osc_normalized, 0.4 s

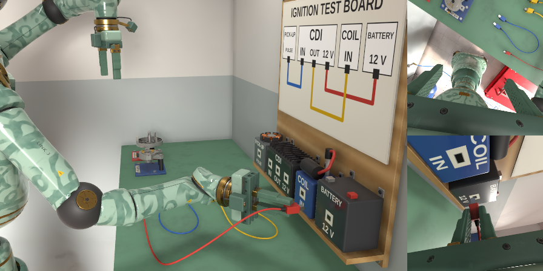R 592 -570 936, 43 -90 0, 0 0 100, 15. L 412 -1 1176, 0 0 -100, 0 -100 0, 110. Base. Camera 75 -1104 1291, 49 83 -26, 86 -51 -1

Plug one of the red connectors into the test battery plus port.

[-0.006, -0.147, -0.001, 0.000, 0.000, 0.000, 1.00, 0.000, 0.000, 0.000, 0.000, 0.000, 0.000, -1.00, 0.000, 0.000, 0.000]
